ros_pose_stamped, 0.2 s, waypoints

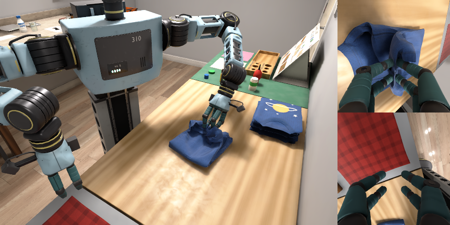R 366 -297 141, 0 0 -100, -100 -6 0, 30, tips 18 -23 131, 19 23 131, -19 24 131, -19 -23 131. L 337 216 60, 13 -55 -82, 19 -80 57, 1, tips 18 11 129, 19 -6 128, -19 -8 128, -19 9 130. Base. Camera 771 -265 584, -68 45 -58, 55 83 0
right_pose: {position: {x: 0.3660, y: -0.2968, z: 0.1408}, orientation: {x: -0.729, y: 0.684, z: 0.002, w: 0.001}}
right_gripper: {position: 0.0297}
right_thumb: {thumb_x: 0.0182, thumb_y: -0.0232, thumb_z: 0.1315}
right_index: {index_x: 0.0186, index_y: 0.0227, index_z: 0.1308}
right_middle: {middle_x: -0.0186, middle_y: 0.0236, middle_z: 0.1309}
right_ring: {ring_x: -0.0186, ring_y: -0.0235, ring_z: 0.1309}
left_pose: {position: {x: 0.3371, y: 0.2158, z: 0.0600}, orientation: {x: 0.948, y: 0.113, z: 0.036, w: 0.296}}
left_gripper: {position: 0.0006}
left_thumb: {thumb_x: 0.0185, thumb_y: 0.0108, thumb_z: 0.1290}
left_index: {index_x: 0.0186, index_y: -0.0060, index_z: 0.1277}
left_middle: {middle_x: -0.0186, middle_y: -0.0078, middle_z: 0.1284}
left_ring: {ring_x: -0.0186, ring_y: 0.0090, ring_z: 0.1295}
base: {forward: 0.0000, left: 0.0000, turn_left: 0.000}

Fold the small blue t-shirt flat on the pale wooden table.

right_index: {index_x: 0.0186, index_y: 0.0235, index_z: 0.1311}
right_middle: {middle_x: -0.0186, middle_y: 0.0240, middle_z: 0.1311}
right_ring: {ring_x: -0.0186, ring_y: -0.0242, ring_z: 0.1310}
left_pose: {position: {x: 0.3364, y: 0.2165, z: 0.0578}, orientation: {x: 0.948, y: 0.112, z: 0.035, w: 0.297}}
left_gripper: {position: 0.0000}
left_thumb: {thumb_x: 0.0185, thumb_y: -0.0124, thumb_z: 0.1159}
left_index: {index_x: 0.0186, index_y: 0.0253, index_z: 0.1042}
left_middle: {middle_x: -0.0186, middle_y: 0.0249, middle_z: 0.1038}
left_ring: {ring_x: -0.0186, ring_y: -0.0258, ring_z: 0.1038}
base: {forward: 0.0000, left: 0.0001, turn_left: -0.001}
